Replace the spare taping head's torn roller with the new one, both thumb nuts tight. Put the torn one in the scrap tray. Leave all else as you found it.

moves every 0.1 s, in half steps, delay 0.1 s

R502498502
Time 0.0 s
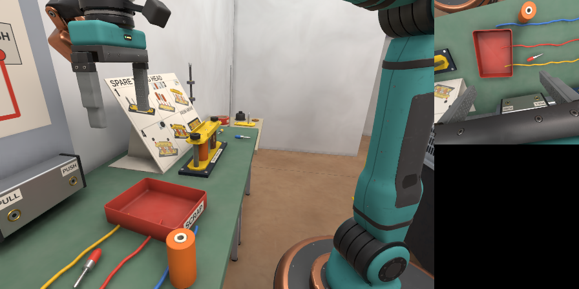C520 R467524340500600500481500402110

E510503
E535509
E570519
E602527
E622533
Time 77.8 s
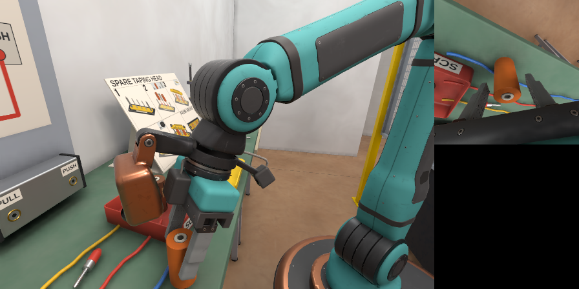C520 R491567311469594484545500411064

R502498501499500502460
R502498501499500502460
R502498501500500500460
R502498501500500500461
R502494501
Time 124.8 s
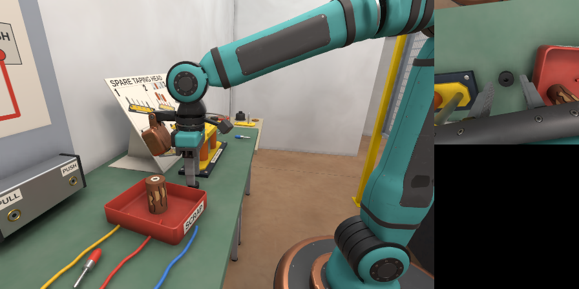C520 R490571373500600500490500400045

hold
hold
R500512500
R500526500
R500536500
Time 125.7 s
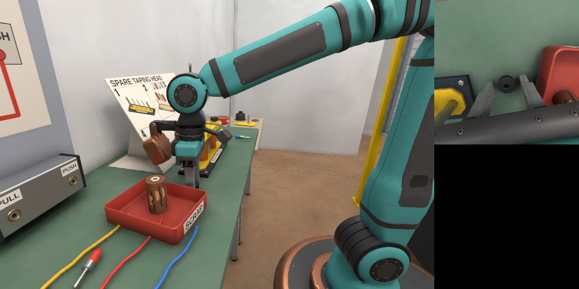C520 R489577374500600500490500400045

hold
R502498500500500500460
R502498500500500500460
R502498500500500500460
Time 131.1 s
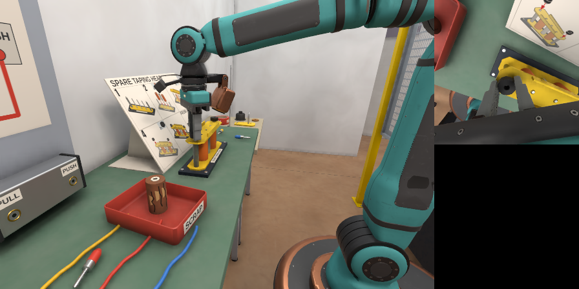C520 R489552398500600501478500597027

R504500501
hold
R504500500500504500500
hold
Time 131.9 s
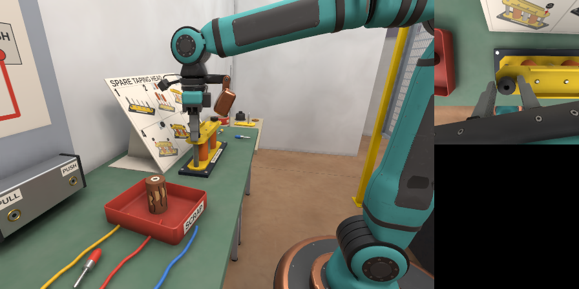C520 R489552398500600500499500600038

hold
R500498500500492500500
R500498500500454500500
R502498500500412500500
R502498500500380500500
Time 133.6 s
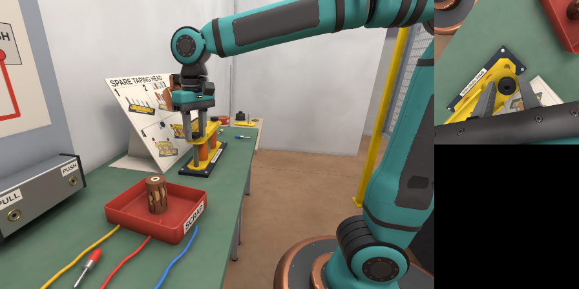C520 R489552398500600500443500418038

R503496501500368500500
R502496499500368500500
R502498500500366500500
R502498500500366500500
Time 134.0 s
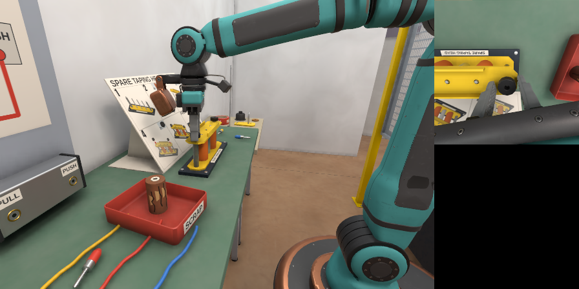C520 R489552398500600500520500402038

R502498501500366500500
R503498499500366500500
R501498498500366500500
R502498499500366500500
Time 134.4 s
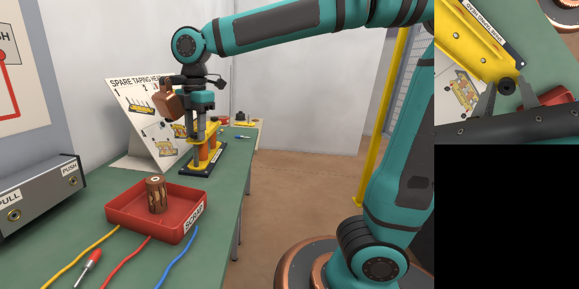C520 R489552399500600500579500438038

R502498499500366500500
R502498499499366498500
R502498500500374498500
R500498500500412500500
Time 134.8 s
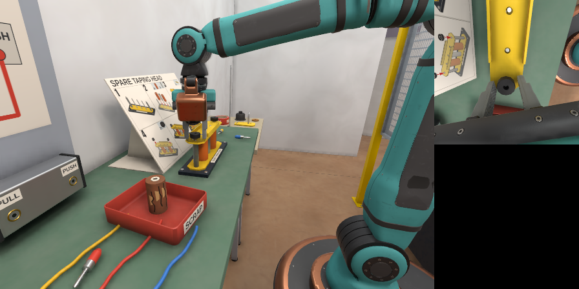C520 R489552398500600500599500514038

R502496501500454500500
hold
hold
hold
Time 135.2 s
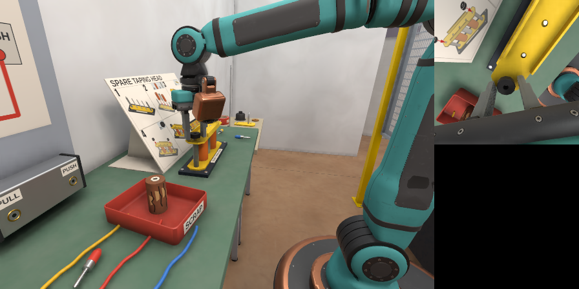C520 R489552398500600500586500552038

R500498500500502500462
hold
hold
hold
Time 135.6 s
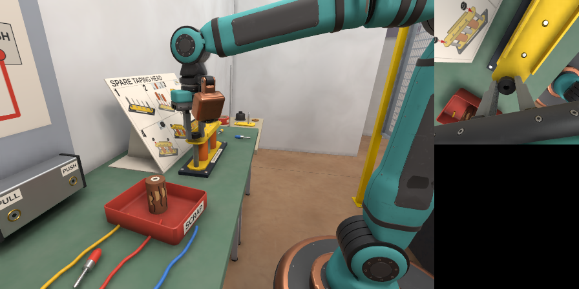C520 R489552398500600500586500551028

R503498499500508500500
R503498499500544500500
R503498499500588500500
R503500499500620500500
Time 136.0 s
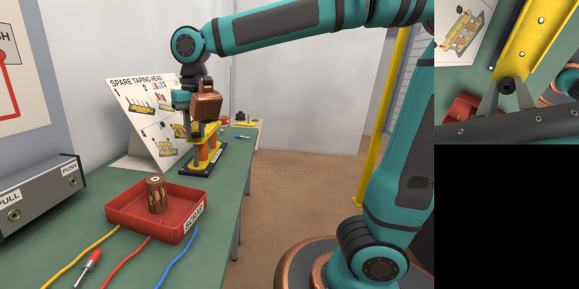C520 R489552398500600500592500539028

R502500501500632500500
R502500500500634500500
R502500500500634500500
R502500499500634500500
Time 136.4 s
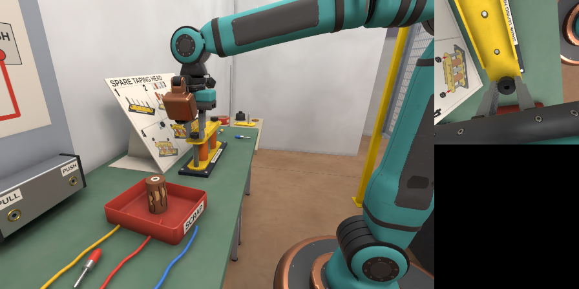C520 R489552398500600500589500454028

R503500501500634500500
R503500500500634500500
R503500500500634500500
R503500499500632500500
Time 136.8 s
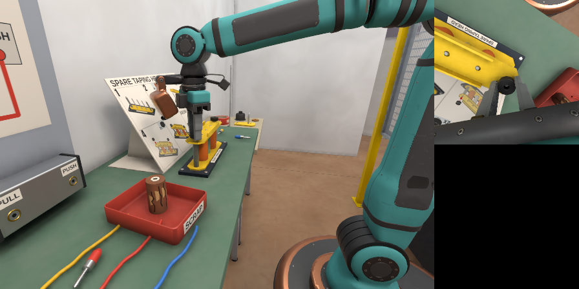C520 R489552398500600500528500404028

R502500501500634500500
R502500500500634500500
R502500500500634500500
R503500501500634500500
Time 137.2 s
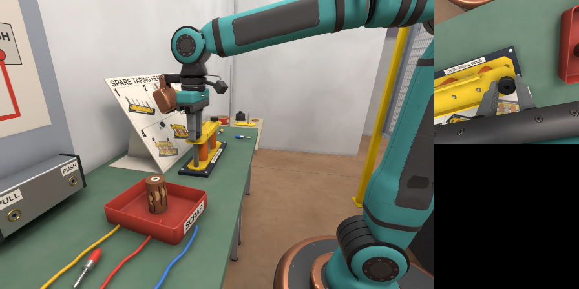C520 R489552398500600500459500409028

R503500501500634500500
R503500500500634500500
R503500500500634500500
R502500501500634500500
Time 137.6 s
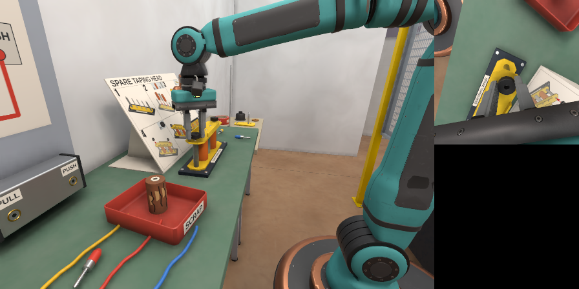C520 R489552398500600500403500476028

R502500500500634500500
R502500500500634500500
R502500502500634500500
R503500501500634500500
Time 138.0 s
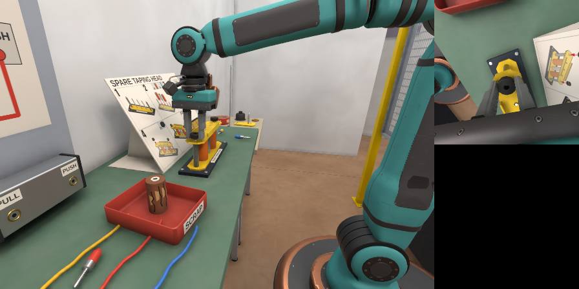C520 R489552398500600500415500553028

R503500501500632500500
R503500500500632500500
R503500499500626500500
R504500502500590500500
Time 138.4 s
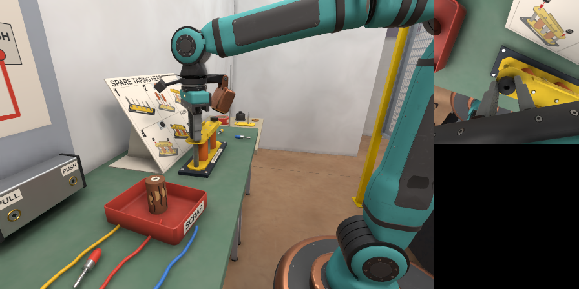C520 R489552398500600500479500598028

hold
R504500500500514500500
hold
hold
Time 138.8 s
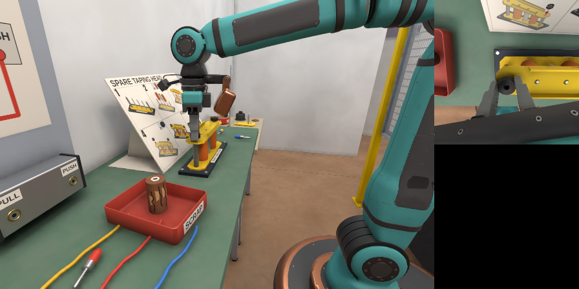C520 R489552398500600500499500600028

R504500500500498500510
hold
R502498500500492500500
R500498500500456500500
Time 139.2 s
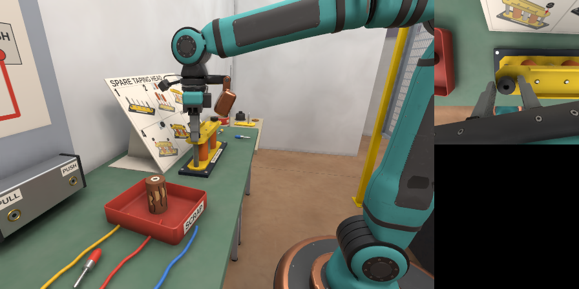C520 R489552399500600500498500600038

R500498500500412500500
R502498500500380500500
R502496498500368500500
R503496499500366500500
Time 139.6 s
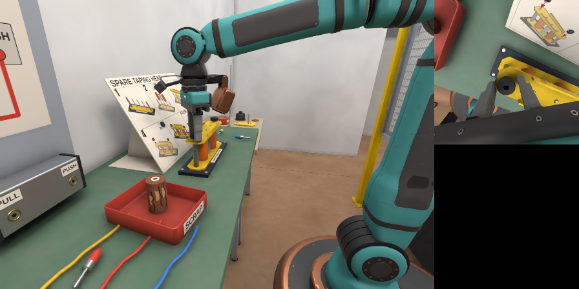C520 R489552399500600500442500581038

R501498498502366501500
R503498500501366501500
R502498499501366502500
R502498499500366500500
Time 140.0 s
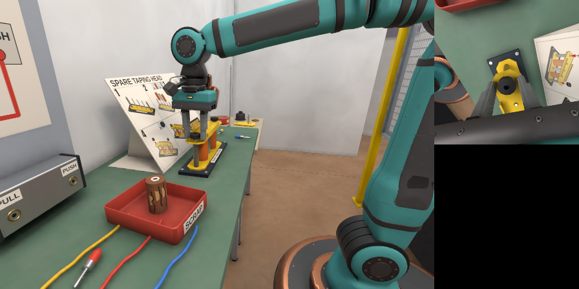C520 R489552398500600500403500524038

R502498500500366500500
R502498500500366500500
R502498501500366500500
R502498501500366500500
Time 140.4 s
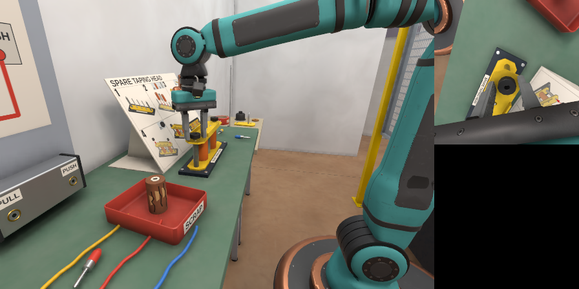C520 R489552398500600500421500438038

R503498500499366502500
R502498499498368501500
R502498499498368501500
R502498499500366500500
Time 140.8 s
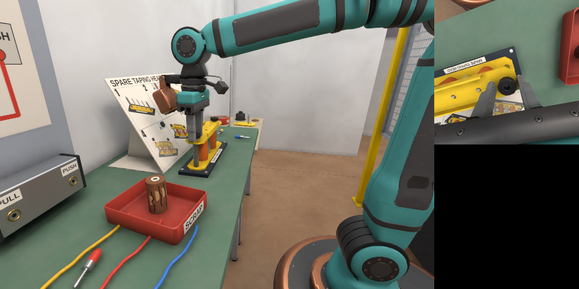C520 R489552398500600500490500401038

R502498500500366500500
R502496500500366500500
R502498501500366500500
R502498501500366500500
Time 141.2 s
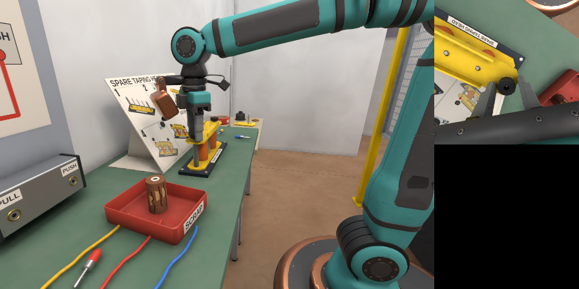C520 R489552398500600500565500424038

R503498500500366500500
R502498499500366500500
R502498499500366500500
R502498499500368500500
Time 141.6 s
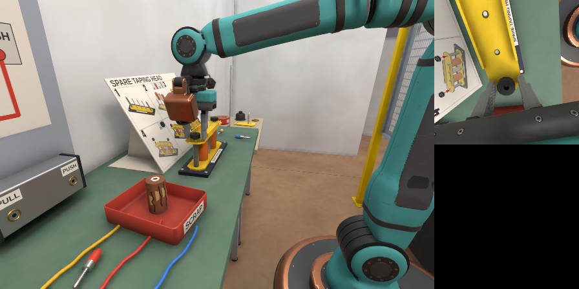C520 R489552398500600500600500494038

R502498500500374500500
R502498500500412500500
R500498500500454500500
hold
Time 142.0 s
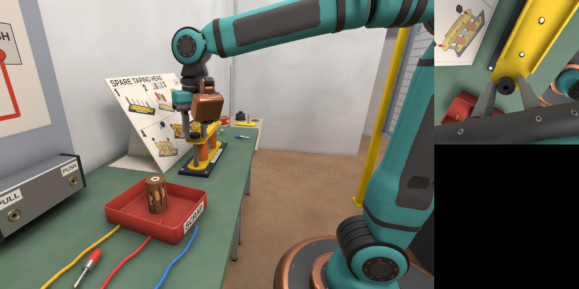C520 R489552399500600500586500550038

hold
R503498499
R503498499500500500462
hold
hold
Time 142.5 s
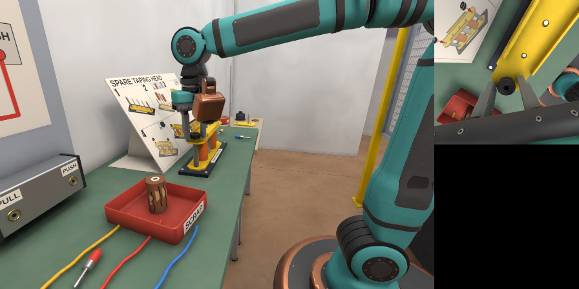C520 R489552398500600500586500551029

hold
R503498499500508500500
R503498499500546500500
R503498499500588500500
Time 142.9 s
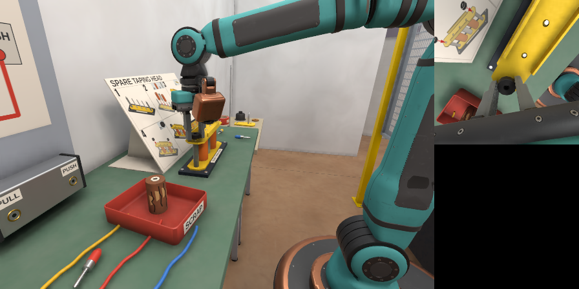C520 R489552398500600500587500549028

R503498499498620499500
R502498501498632499500
R504498500500634500500
R502498500500634500500
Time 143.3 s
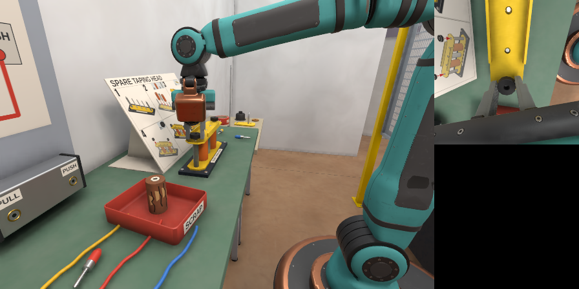C520 R489552398500600500598500482028

R502498501500634500500
R503498501500634500500
R503498500500634500500
R503498500500634500500
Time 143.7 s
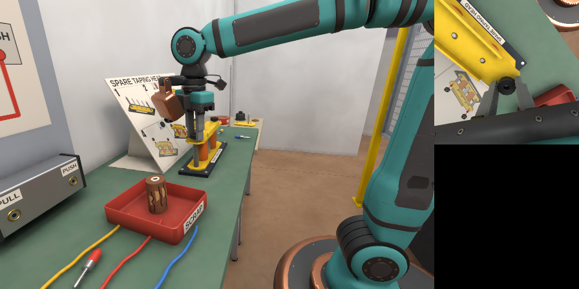C520 R489552398500600500555500417028

R503498499500634500500
R502498501500634500500
R502498500500634500500
R502498500500634500500
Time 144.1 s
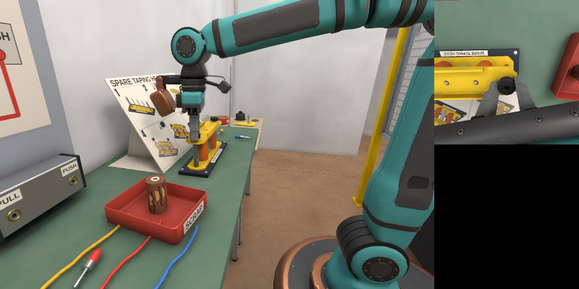C520 R489553398500600500478500402028

R503498501500634500500
R503498501500634500500
R503498500500634500500
R503498500500632500500
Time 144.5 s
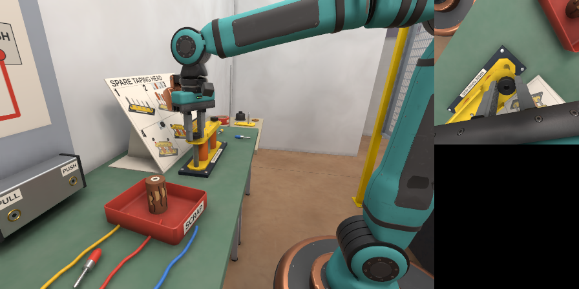C520 R489553398500600500414500448028

R502498501500632500500
R502498500500634500500
R502498500500634500500
R502498502500634500500
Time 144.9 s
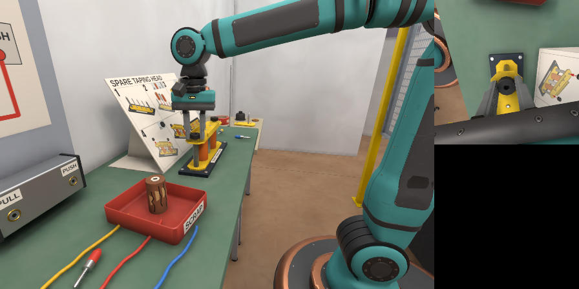C520 R489553398500600500403500526028

R503498501500634500500
R503498501500634500500
R503498500500634500500
R503498499500626500500
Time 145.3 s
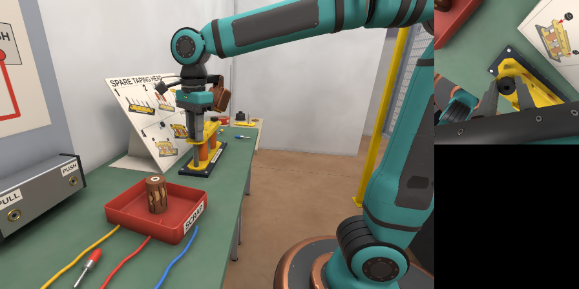C520 R489553398500600500451500587028

R502498501500590500500
hold
hold
hold
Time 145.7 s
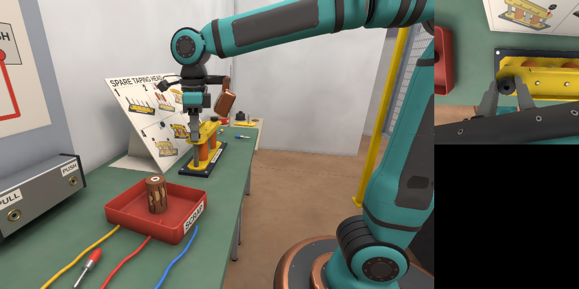C520 R489553398500600500499500600028

hold
R504498500500500500510
R504498500500500500509
hold
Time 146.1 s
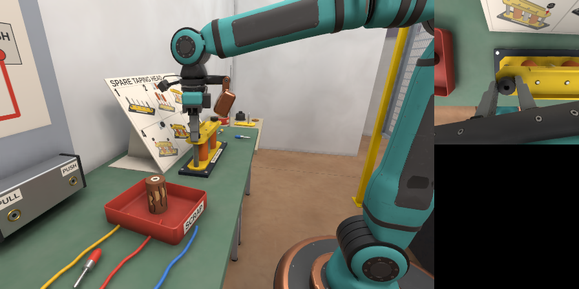C520 R489553398500600500499500600038

hold
R500498500500476500500
R500498500500434500500
R500498500500394500500
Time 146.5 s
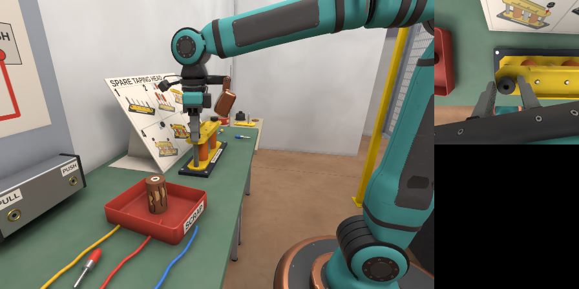C520 R489553399500600500497500600037

R502498500500372500500
R503498499501366503500
R503498499501366503500
R503498500502366501500
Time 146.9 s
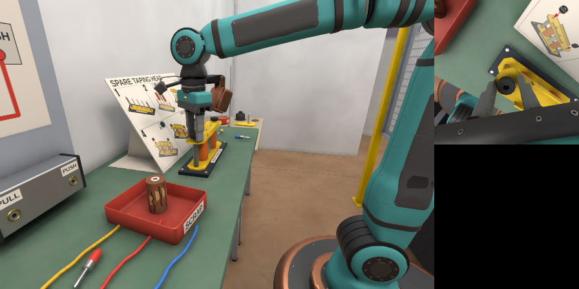C520 R489553399500600500427500568037

R503498500500366500500
R502498499500366500500
R502498500500366500500
R502496500500366500500
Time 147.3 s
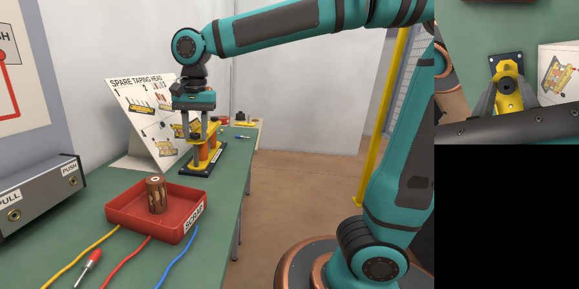C520 R489553399500600500400500494037

R502498500500366500500
R503498499499366502500
R501498498499366502500
R501496499500366503500
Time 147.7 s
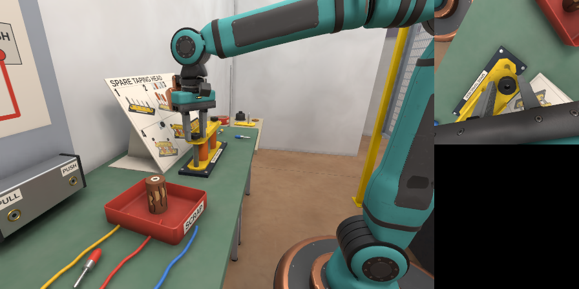C520 R489553399500600500435500424037

R502498499500368500500
R503498501500368500500
R502498500500366500500
R502498500500366500500
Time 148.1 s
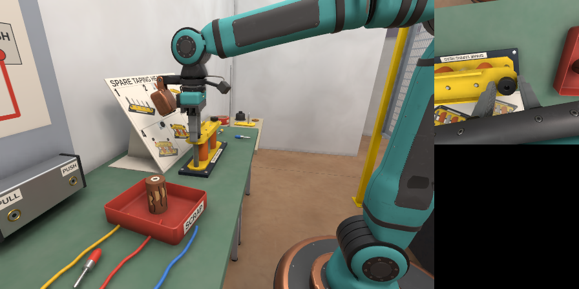C520 R489553398500600500500500400037

R502498500500366500500
R502498501500366500500
R502498501500366500500
R501498499500366500500
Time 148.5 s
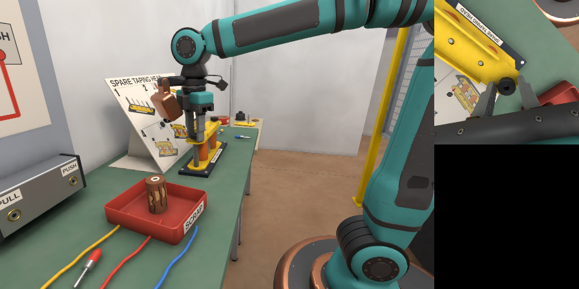C520 R489553399500600500579500438037

R502498499500366500500
R502498499500366500500
R502498500500368500500
R502498500500392500500
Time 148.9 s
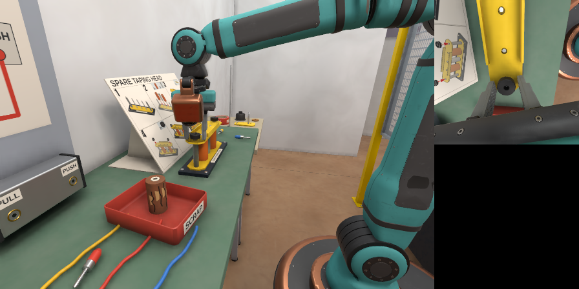C520 R489553399500600500599500514037

R502498500500434500500
hold
hold
hold
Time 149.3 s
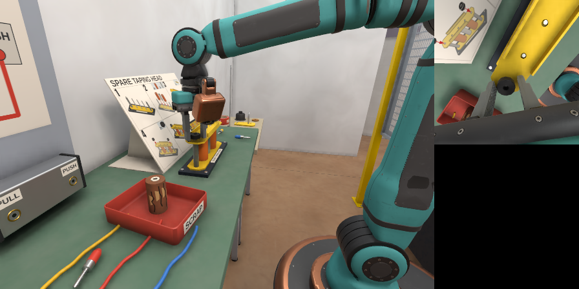C520 R489553399500600500586500551037

hold
R501498498500500500462
hold
hold
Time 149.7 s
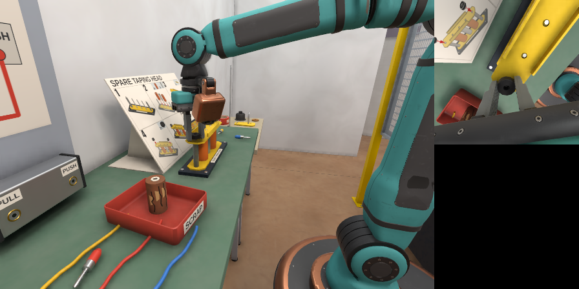C520 R489553398500600500586500551027

hold
R503498499500524500500
R503498499500568500500
R503498499500610500500
R503498499498632499500
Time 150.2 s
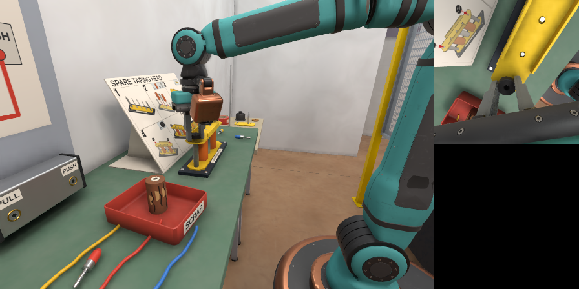C520 R489553398500600500595500530027

R502498500498636500500
R502498500498638500500
R502498500500638500500
R502498499500638500500
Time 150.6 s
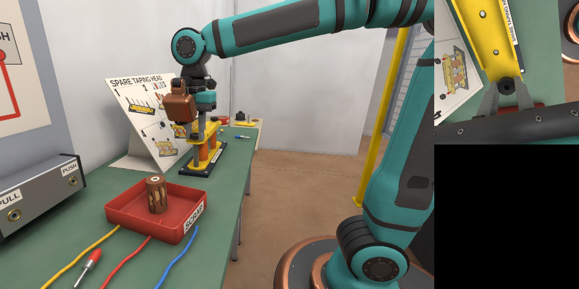C520 R489553398500600500587500451027

R502498499500638500500
R503498500500638500500
R503498499500638500500
R503498499500638500500
